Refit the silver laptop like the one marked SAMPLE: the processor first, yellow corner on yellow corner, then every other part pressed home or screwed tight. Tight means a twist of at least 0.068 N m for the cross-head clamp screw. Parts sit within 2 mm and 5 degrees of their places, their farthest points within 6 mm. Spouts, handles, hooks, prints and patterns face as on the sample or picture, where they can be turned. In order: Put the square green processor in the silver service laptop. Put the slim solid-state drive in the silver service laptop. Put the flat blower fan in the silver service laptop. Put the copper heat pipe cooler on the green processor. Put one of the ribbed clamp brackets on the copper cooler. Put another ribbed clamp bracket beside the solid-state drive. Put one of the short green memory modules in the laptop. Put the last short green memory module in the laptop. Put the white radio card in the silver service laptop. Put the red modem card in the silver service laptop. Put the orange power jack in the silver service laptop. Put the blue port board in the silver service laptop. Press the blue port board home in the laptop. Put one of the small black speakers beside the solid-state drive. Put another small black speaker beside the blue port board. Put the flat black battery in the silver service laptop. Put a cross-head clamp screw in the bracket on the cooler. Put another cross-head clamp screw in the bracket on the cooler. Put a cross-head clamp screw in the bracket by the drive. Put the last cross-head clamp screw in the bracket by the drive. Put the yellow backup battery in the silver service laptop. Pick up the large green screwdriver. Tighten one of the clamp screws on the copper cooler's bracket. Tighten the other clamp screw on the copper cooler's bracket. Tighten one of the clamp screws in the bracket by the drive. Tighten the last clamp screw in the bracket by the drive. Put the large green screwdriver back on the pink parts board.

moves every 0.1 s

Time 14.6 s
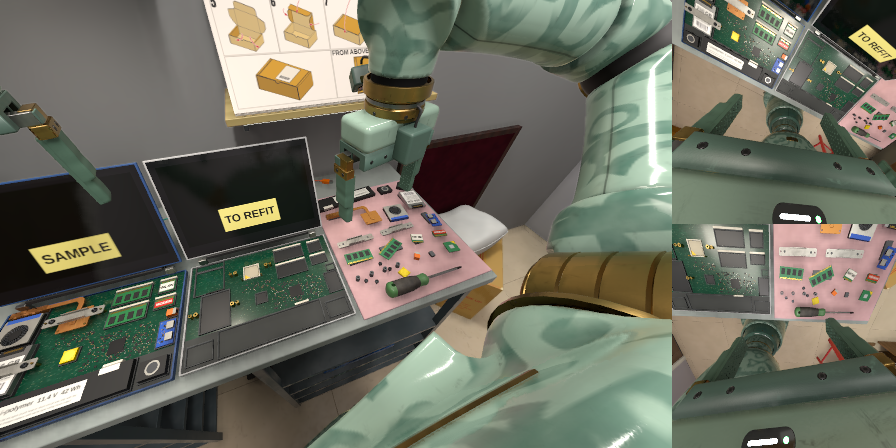C546 R516557315500600500581500558110e586514328 L424541288500600501581499559110e395499223 E464546

hold
hold
hold
hold
R505500501500501500500 L494503491
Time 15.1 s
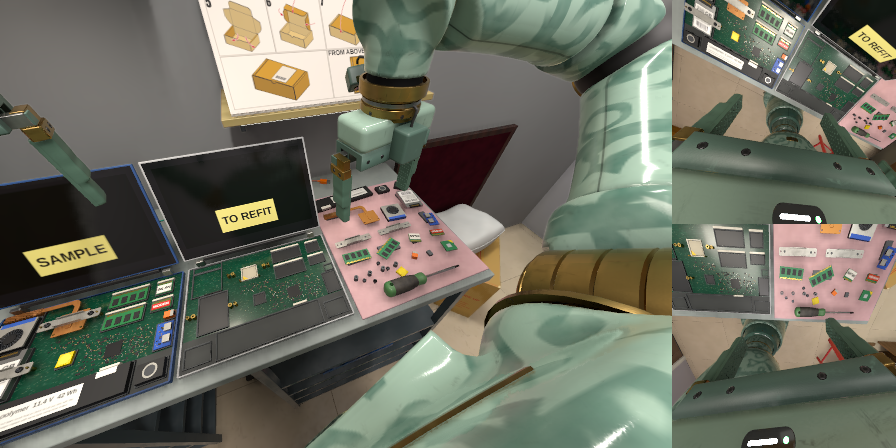C546 R515557316500600500581500559110e585514329 L423541287500600501580500560110e395499222 E464546

R511502504500504500460 L487507480
R522513509500514500460 L479510469
R532525513500524500460 L473513461
R536530515501532500460 L471515458
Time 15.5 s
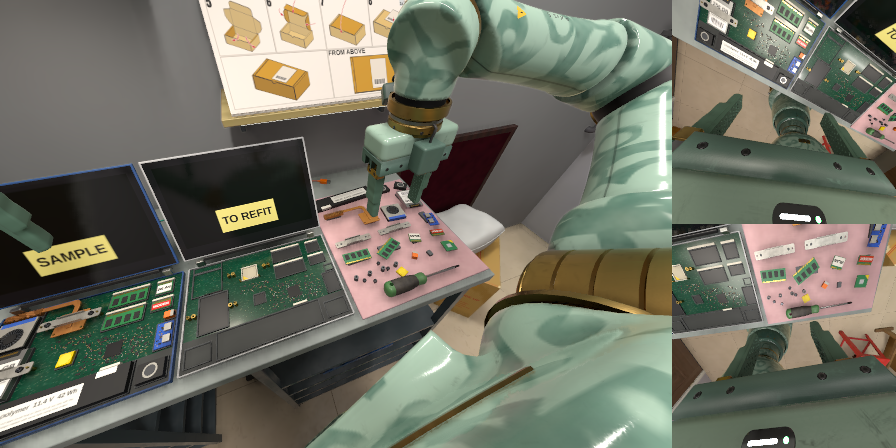C546 R526565320500600499593501536056e595522326 L414547273500600501580499560110e388503209 E464546

R536531515501538500500 L470515457
R536532515500540500500 L469516456
R536532515500540499500 L471515458
R536531516500539499500 L477512466
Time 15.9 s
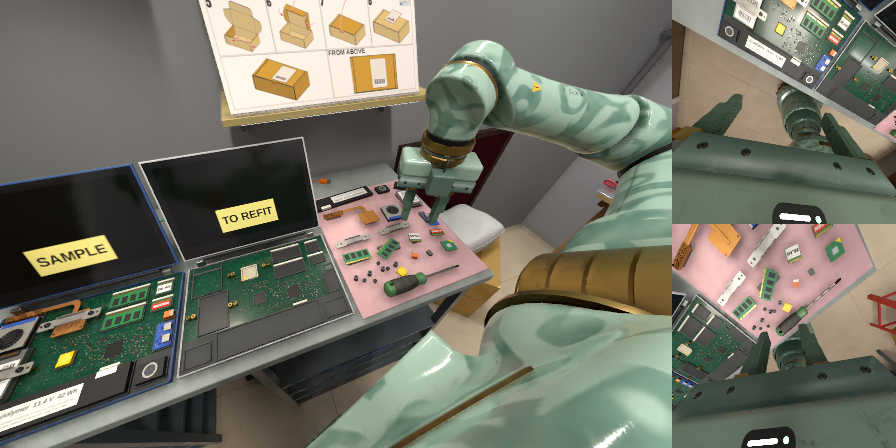C546 R542579327500600499597500478041e610538316 L401553255500600502580499560110e381512188 E464546

R536531516501539499500 L484508477
R537531516501540499500e519530468 L491504488
R537531516500540500500
R536532516500540500500
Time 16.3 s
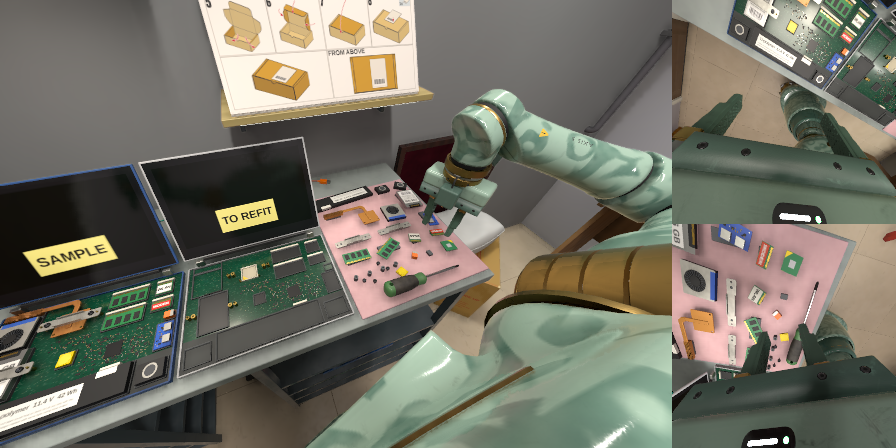C546 R558593334499600499568500427041e619551302 L398555251500600501580499560110e381516181 E464546

R536532516501539499500
R535532516501535499500
R534532515500529500500
R525528511500518500500e504502487
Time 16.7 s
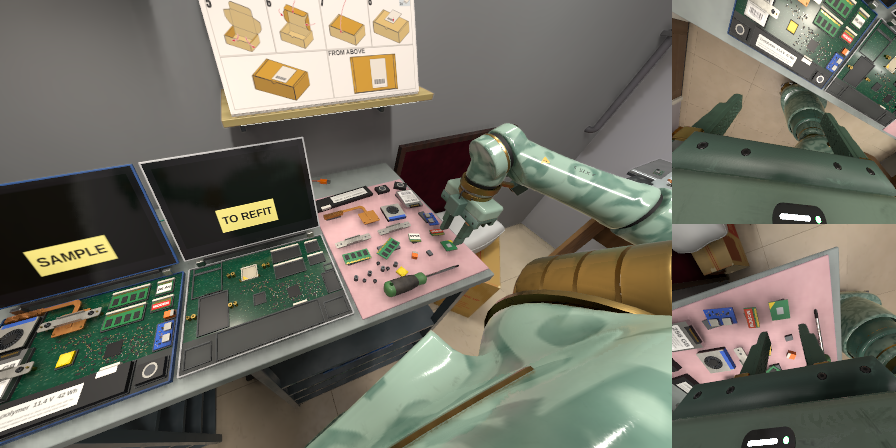C546 R572607340499600499527499404041e623558291 L398555251500600501580499560110e381516182 E464546

R514521506501508499500e503495494
R506511503e501495499
hold
hold
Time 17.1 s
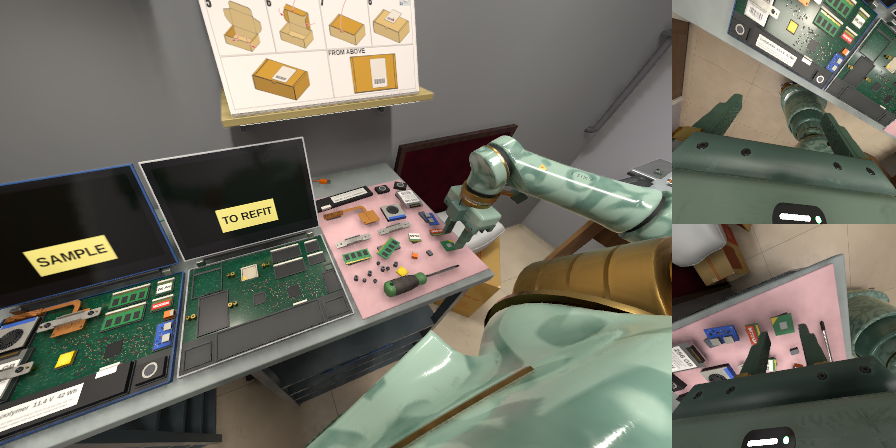C546 R575611342500600499523499403041e624556289 L398555251500600501580499560110e381515182 E464546

hold
R501506501
R502513501500501500500e501494501
R501515501
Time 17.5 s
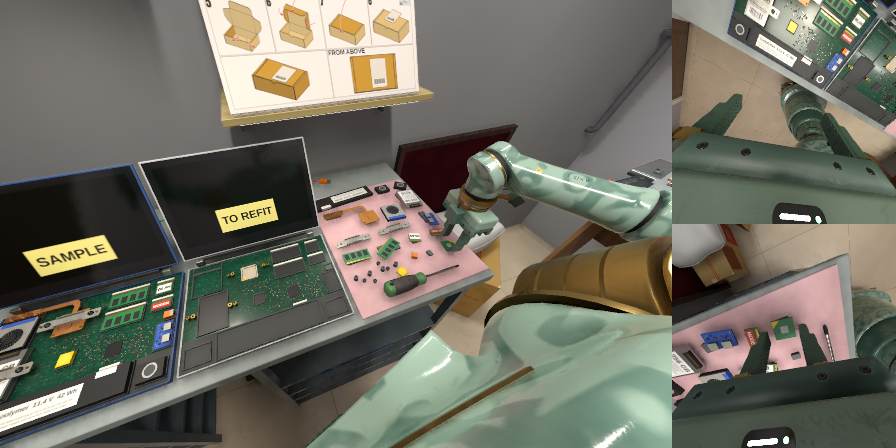C546 R575615342501600499522499402041e624555289 L398555251500600501580500560110e381515182 E464546

R500513500
R500508499
hold
hold
hold
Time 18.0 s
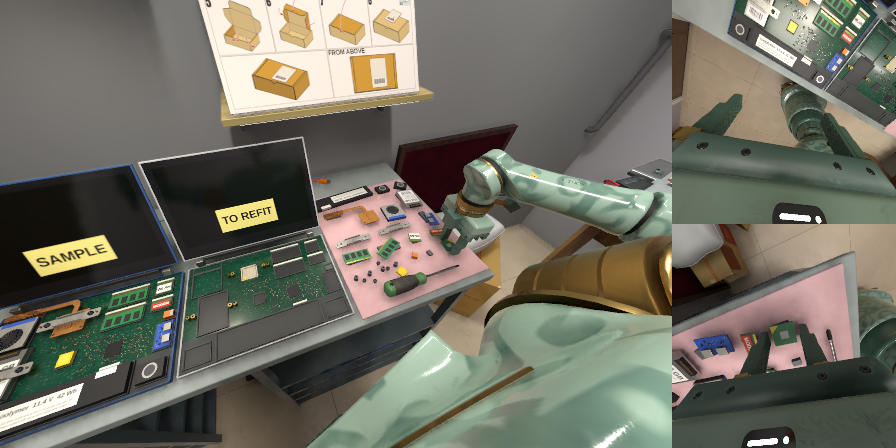C546 R575618342501600500522499402041e624555290 L398555251500600501580500560110e381515182 E464546

R500500500500500500479
hold
hold
hold
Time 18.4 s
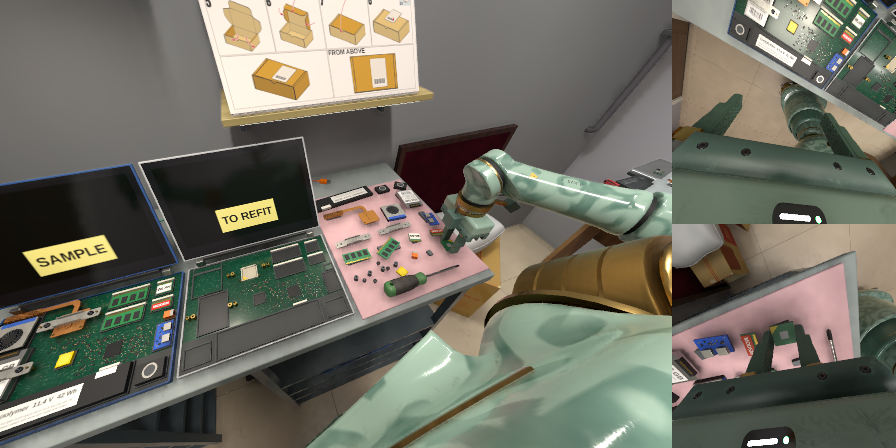C546 R575618342501600499522499402030e624555290 L398555251500600501580500560110e381515182 E464546

R501493500
R501483500500502500500
R489478497500509500500
R468479494500518500500
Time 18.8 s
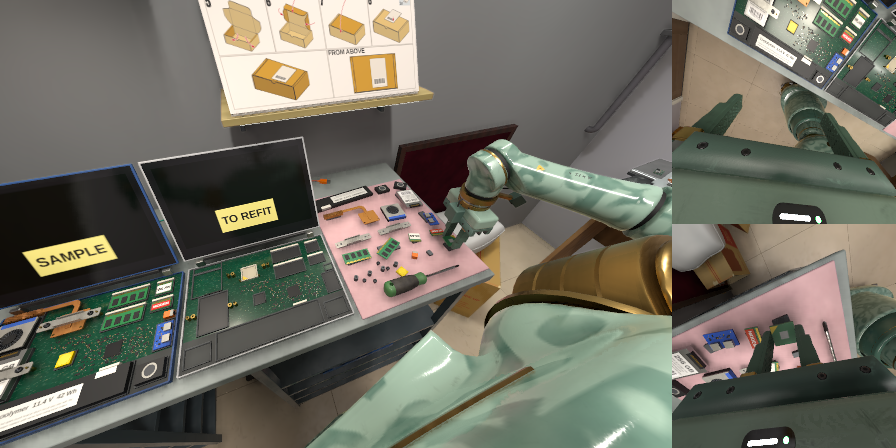C546 R573612342500600500516500401030e624554290 L398555251500600501580500560110e381515182 E464546

R452485493499527500500
R445493492499536501500e482483542
R443498491500541501500e477475546
R443500489500542501500
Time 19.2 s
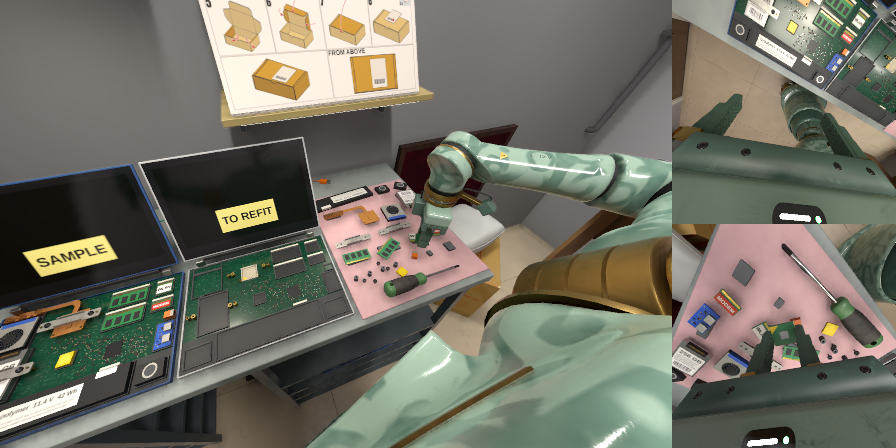C546 R551608338501600500466500406030e615546308 L398555251500600501580500560110e381515182 E464546

R443501489500542501500
R443500490500542501500
R443500491500542502500
R443500491500543502500
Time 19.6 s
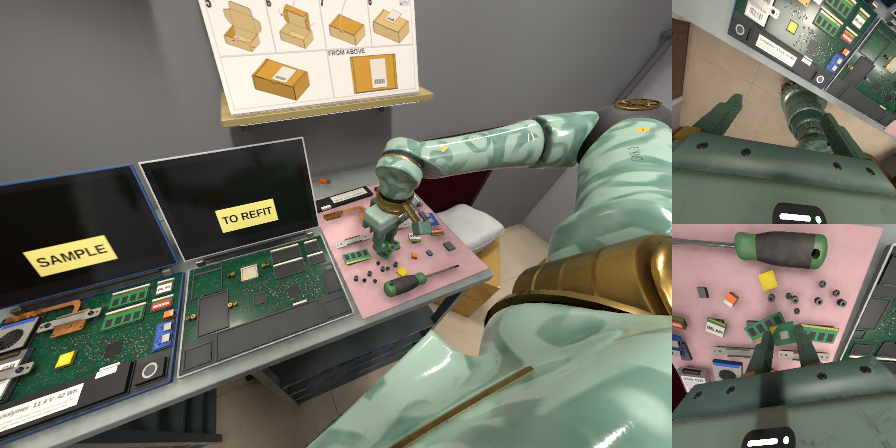C546 R526608334501600500417501444030e596536328 L398555251500600501580500560110e381515182 E464546

R443500490499543501500
R443500490499542501500
R443500491500542501500
R443500491500543501500
